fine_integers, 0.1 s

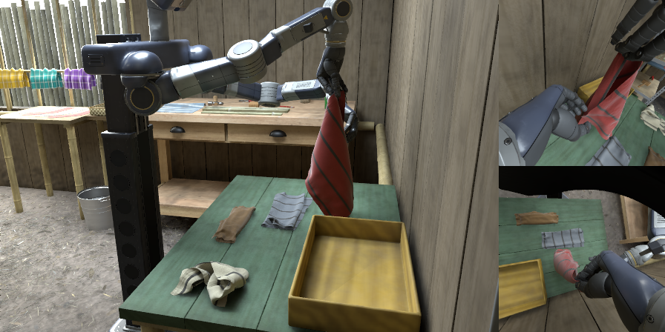R 598 -28 395, 41 -40 -82, -58 58 -57, 0, tips 15 44 124, 21 53 126, 5 50 126, -13 47 122, -28 49 109. L 596 55 255, -33 -69 -64, -90 43 0, 22, tips 15 -28 124, 21 -65 126, 4 -66 125, -12 -66 122, -28 -69 109. Base. Camera 684 -1299 580, -26 92 -30, 96 26 -2
59754,-2826,39451,-10686,25822,-8110,0,1488,4386,12412,2135,5294,12636,526,5038,12606,-1267,4680,12171,-2767,4897,10945,59558,5482,25499,12532,-19756,5804,2186,1492,-2849,12439,2127,-6507,12570,373,-6563,12504,-1213,-6566,12166,-2789,-6854,10905,0,0,0

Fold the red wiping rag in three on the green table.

59733,-2836,39435,-10698,25823,-8106,0,1764,6854,11208,1900,3467,11879,512,4079,12108,-1267,4750,12170,-2759,4893,10945,59913,4244,26017,12038,-20012,5679,2178,1511,-2862,12448,2125,-6527,12575,375,-6608,12500,-1216,-6560,12169,-2814,-6867,10936,-13,-22,2
